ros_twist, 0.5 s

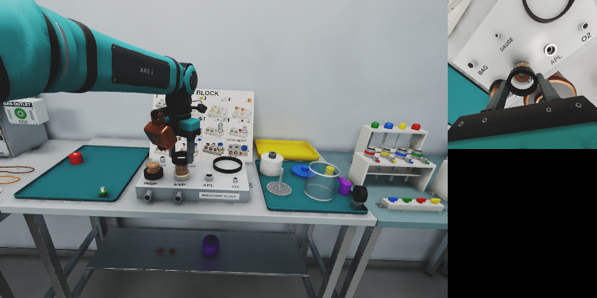R 548 -315 127, 0 0 -100, -72 -69 0, 58. Camera -76 -241 436, 86 -29 -41, -30 -95 4

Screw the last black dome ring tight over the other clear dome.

twist: {linear: {x: 0.001, y: 0.000, z: -0.049}, angular: {x: 0.00, y: 0.00, z: 0.00}}
gripper: {position: 0.053}
